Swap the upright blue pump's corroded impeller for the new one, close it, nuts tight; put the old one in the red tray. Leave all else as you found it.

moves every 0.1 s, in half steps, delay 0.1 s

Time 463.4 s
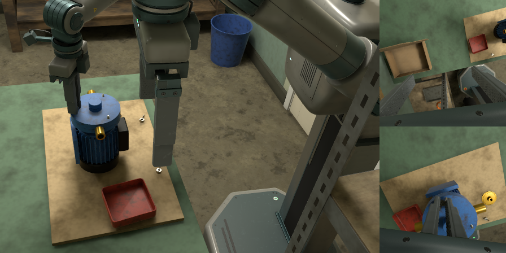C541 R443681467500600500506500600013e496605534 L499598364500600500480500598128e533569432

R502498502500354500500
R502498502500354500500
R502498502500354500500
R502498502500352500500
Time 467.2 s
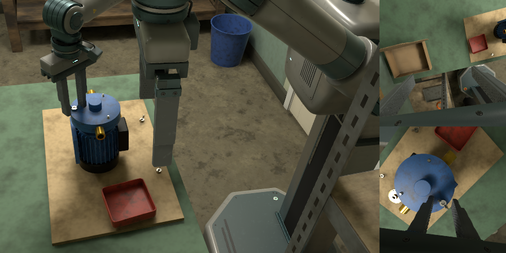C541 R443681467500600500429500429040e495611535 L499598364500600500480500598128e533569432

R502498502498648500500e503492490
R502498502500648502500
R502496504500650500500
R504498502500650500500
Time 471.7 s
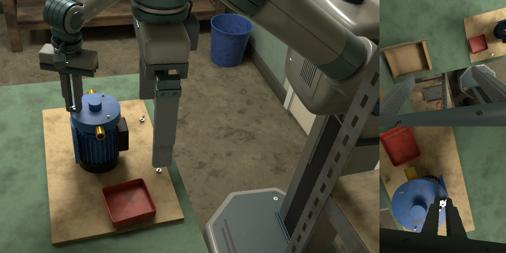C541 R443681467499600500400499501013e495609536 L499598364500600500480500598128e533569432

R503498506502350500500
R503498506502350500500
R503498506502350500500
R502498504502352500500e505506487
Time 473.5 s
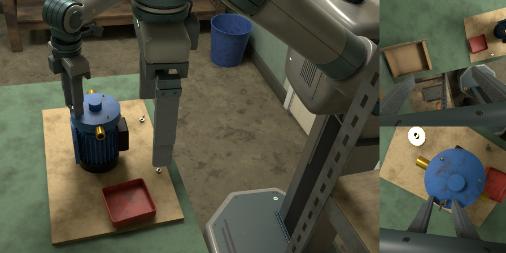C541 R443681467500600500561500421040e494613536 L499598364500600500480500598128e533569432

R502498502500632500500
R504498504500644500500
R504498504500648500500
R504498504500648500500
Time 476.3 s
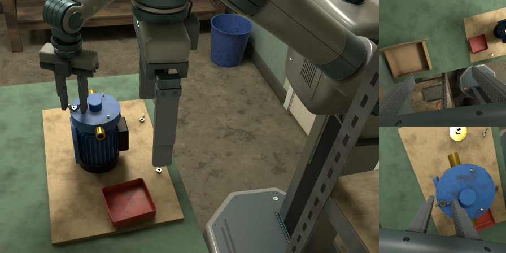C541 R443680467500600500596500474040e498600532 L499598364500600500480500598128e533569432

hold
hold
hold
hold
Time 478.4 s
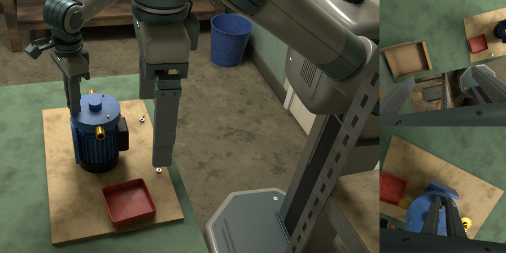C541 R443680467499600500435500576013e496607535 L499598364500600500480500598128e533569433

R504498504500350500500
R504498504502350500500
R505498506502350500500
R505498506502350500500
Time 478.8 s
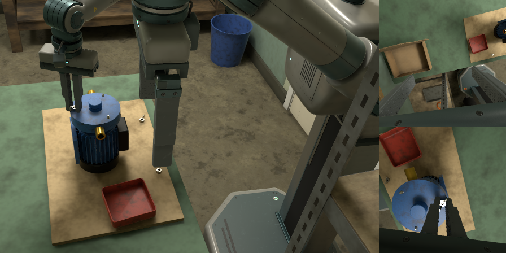C541 R443680467499600500400499502013e495608535 L499598364500600500480500598128e533569432

R503498506500350500500
R503498506502350500500
R502498504502350500500
R502498504502350500500
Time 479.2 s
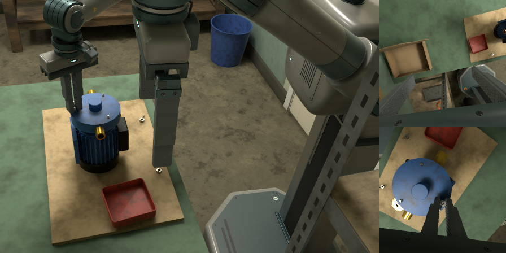C541 R443680467500600500425499434013e495610536 L499598364500600500480500598128e533569432

R502498504500352500500
R502498504500352500500
R502496504500350500500
R502496504500358500500
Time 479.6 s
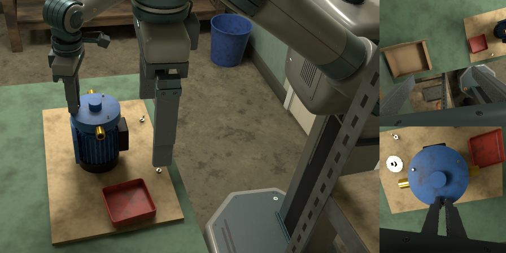C541 R443680467500600500508500400013e495612536 L499598364500600500480500598128e533569432

R502498504500396500500
R502498504500442502527
hold
hold
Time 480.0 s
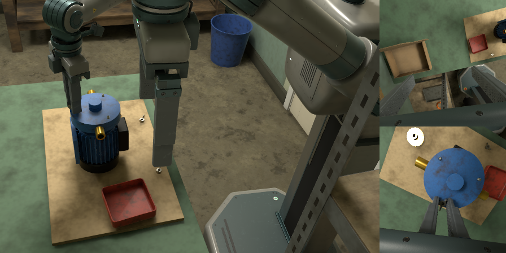C541 R443680467500600500560500420033e494613536 L499598364500600500480500598128e533569432

hold
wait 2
R504496502500546500500
R502496502500594500500e504494485
R502498502500630500500
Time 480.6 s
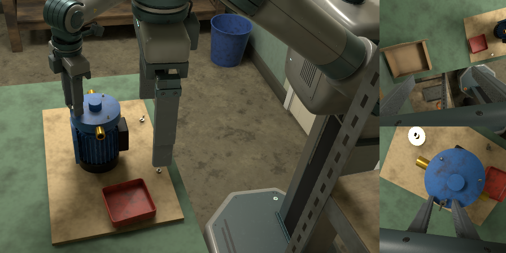C541 R443680467500600500560500420040e494613536 L499598364500600500480500598128e533569432

R502498504500644500500
R504498502498648500500
R504498502498648500500
R502498502498648500500
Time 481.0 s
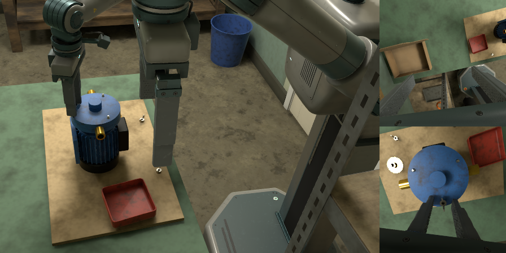C541 R443680467500600500485500401040e495611536 L499598364500600500480500598128e533569432

R502498504500648500500
R502498504500648500500
R504498504500650500500e505492487
R502498502498650500500
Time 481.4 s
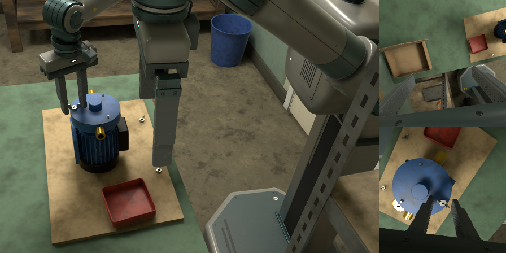C541 R443680467500600500417500445040e495610535 L499598364500600500480500598128e533569432

R502496502498650500500
R502498502498648500500
R504498504500648500500
R502498504500648500500
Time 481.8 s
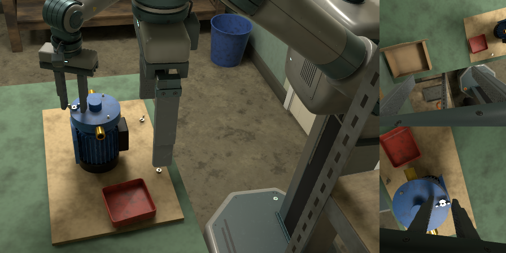C541 R443680467500600500403500525040e495608535 L499598364500600500480500598128e533569432

R502498502500648500500
R502496502500648500500
R502498502500648500500e508488485
R502498504500650500500
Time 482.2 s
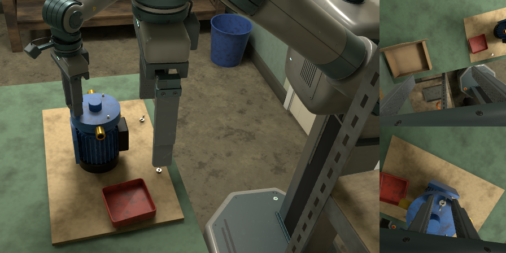C541 R443680467500600500453500588040e496607535 L499598364500600500480500598128e533569432

R502498504500650500500
R502496504500650500500
R504498504500648500500
R504498502500648500500
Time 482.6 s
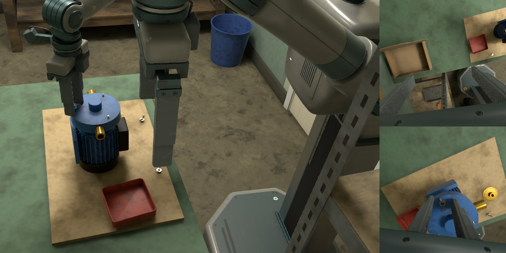C541 R443680467500600500535500594040e497603534 L499598364500600500480500598128e533569432

R502498502500648500500
R502496502500648500500
R502498504500648500500
R504498504500648500500
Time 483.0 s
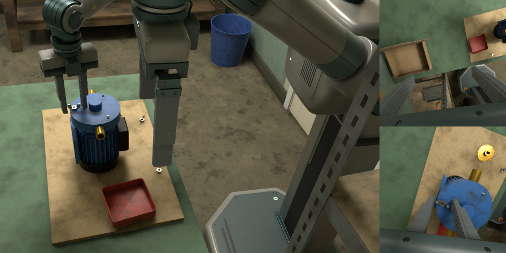C541 R443680467500600500588500547040e498601533 L499598364500600500480500598128e533569432

R504498504500642500500
R502496504500602500500
R502498502500558500460
hold
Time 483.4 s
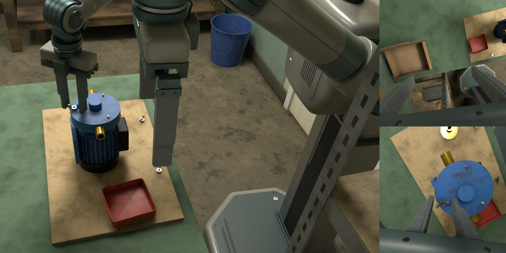C541 R443680467500600500595500468040e499599532 L499598364500600500480500598128e533569432

hold
hold
hold
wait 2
R502498504500454500500
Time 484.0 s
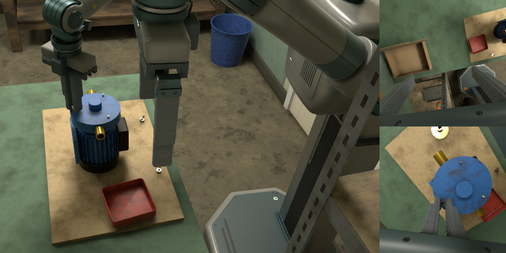C541 R443680467500600500588500453013e499598531 L499598364500600500480500598128e533569432

R502498504500406500500
R502498504500368500500
R502498504500356500500
R502498504500354500500
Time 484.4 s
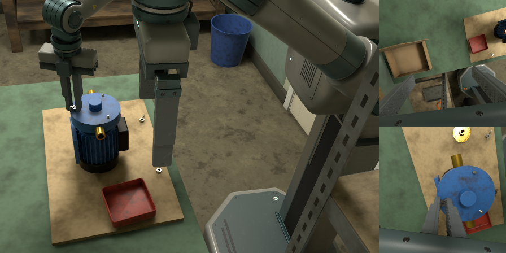C541 R443680467500600500600500500013e498600532 L499598364500600500480500598128e533569432

R504498504500352500500
R504498504500352500500
R504498504500350500500
R504498504500352500500e497518494
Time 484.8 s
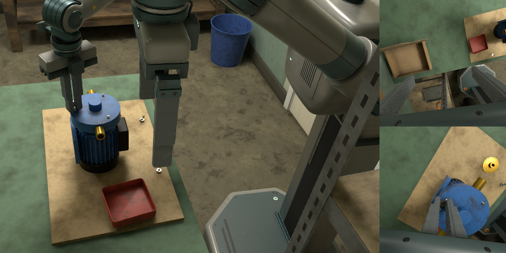C541 R443680467500600500567500574013e497603533 L499598364500600500480500598128e533569432

R504498504500352500500
R504498504500352500500
R504498504500350500500
R504498504500350500500
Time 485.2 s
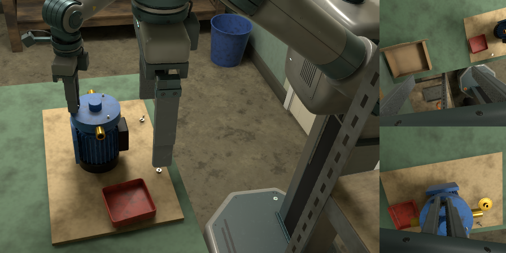C541 R443680467500600500491500600013e496605534 L499598364500600500480500598128e533569432

R504498504500350500500
R504498504500352500500
R504498504500352500500
R504498504500352500500
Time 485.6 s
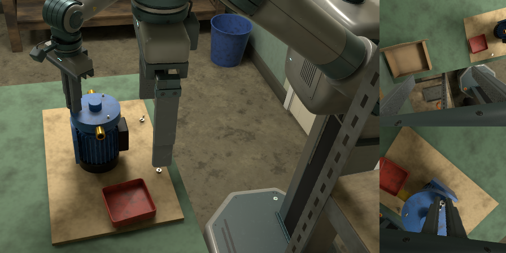C541 R443680467500600500420500560013e496607535 L499598364500600500480500598128e533569432

R504498504500350500500
R504498504500350500500
R502498504500350500500
R502498504500352500500
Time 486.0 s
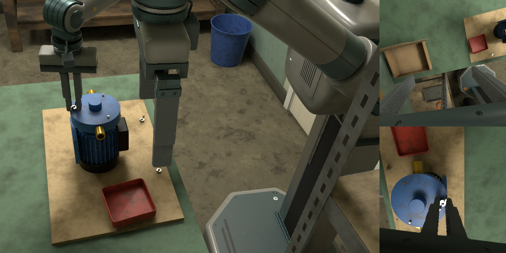C541 R443680467500600500402500480013e495609536 L499598364500600500480500598128e533569432

R502498504500352500500
R502498504500352500500e501510490
R502498504500350500500
R502498504500350500500
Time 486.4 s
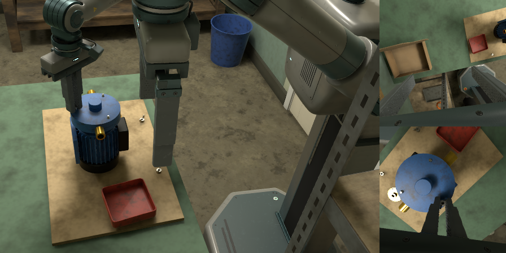C541 R443680467500600500449500414013e495611536 L499598364500600500480500598128e533569432

R502498504502350500500
R502498504502352500500
R502498504500360500500
R502498504500398500500
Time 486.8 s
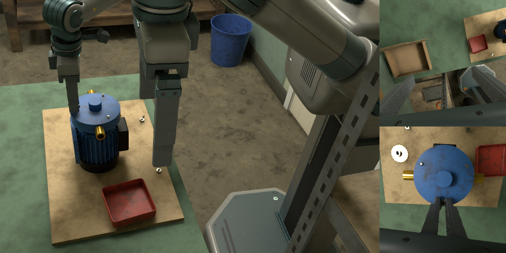C541 R443680467500600500529500404013e495612536 L499598364500600500480500598128e533569432

R502498504500442500527
hold
hold
hold
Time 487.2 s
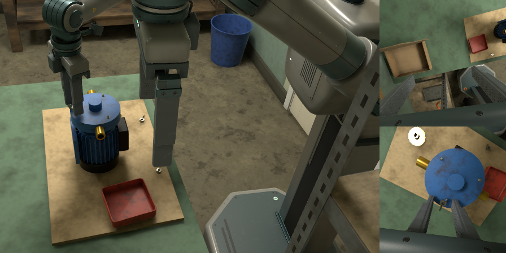C541 R443680467500600500560500420040e495613536 L499598364500600500480500598128e533569432

hold
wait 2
R504498502500544500500
R504498502500586500500
R504498502500622500500
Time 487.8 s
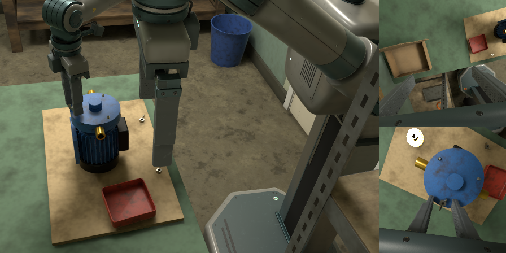C541 R443680467500600500552500414040e495613536 L499598364500600500480500598128e533569432

R502498504500634500500
R502498504500638500500
R502498504500638500500e503494488
R502498502500638500500
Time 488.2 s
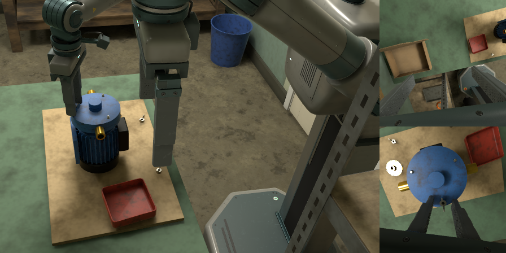C541 R443680467500600500481500402040e495612536 L499598364500600500480500598128e533569432

R502498502500638502500
R504496502500638502500
R504496502500638500500
R502496502498638500500
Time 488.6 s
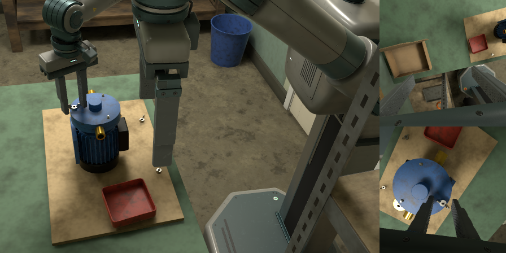C541 R443680467500600501417500444040e495610535 L499598364500600500480500598128e533569432

R502498502498638500500
R502498504500640500500
R502498504500632500500
R502498504500596500500
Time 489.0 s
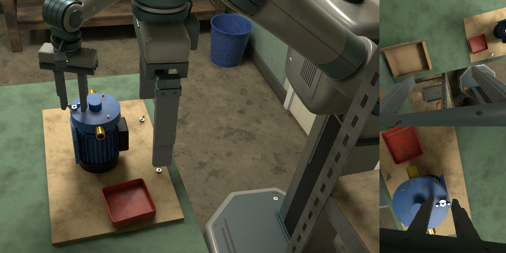C541 R443680467500600500400500508040e495609535 L499598364500600500480500598128e533569432

R504498502500554502460
hold
hold
hold
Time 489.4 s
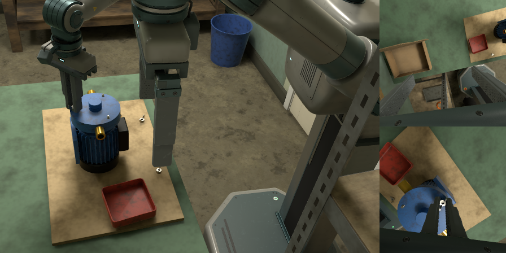C541 R443680467500600500413500549013e495608535 L499598364500600500480500598128e533569432

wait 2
R504498504500456500500e501504490
R504498504500414500500
R504498504500380500500
R504498504500368498500
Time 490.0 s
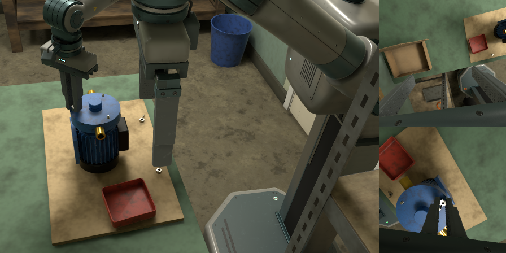C541 R443680467499600500405499532013e496608535 L499598364500600500480500598128e533569432

R504498504500364498500
R504498502500364500500
R504494502500364500500
R504490502500370500500
